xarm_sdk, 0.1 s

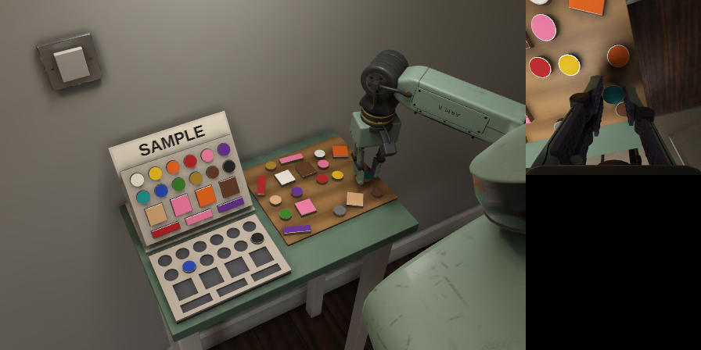R 624 -222 47, 0 0 -100, -34 -94 0, 24. Base. Camera 63 354 833, 61 -35 -72, -51 -86 -1
arm.set_servo_cartesian([623.5, -222.2, 47.4, -179.9, 0.2, -19.7])
arm.set_gripper_position(172)
base.move(0.0, 0.0, 0.0)

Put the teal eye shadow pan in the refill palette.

arm.set_servo_cartesian([623.0, -187.7, 57.9, -179.9, 0.2, -24.0])
arm.set_gripper_position(132)
